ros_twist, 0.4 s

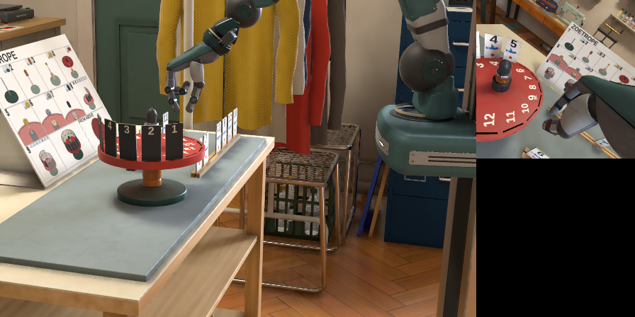R 571 64 172, 3 17 -98, 99 -14 1, 5, tips 15 33 125, 16 61 125, 6 44 74. Camera 363 1689 541, 5 -96 -28, -100 -6 2

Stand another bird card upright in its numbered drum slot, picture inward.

twist: {linear: {x: -0.067, y: -0.071, z: -0.125}, angular: {x: 0.08, y: -0.01, z: -0.25}}
gripper: {position: 0.005}
thumb: {thumb_x: 0.000, thumb_y: 0.000, thumb_z: 0.000}
index: {index_x: 0.000, index_y: 0.000, index_z: 0.000}
middle: {middle_x: 0.000, middle_y: 0.000, middle_z: 0.000}
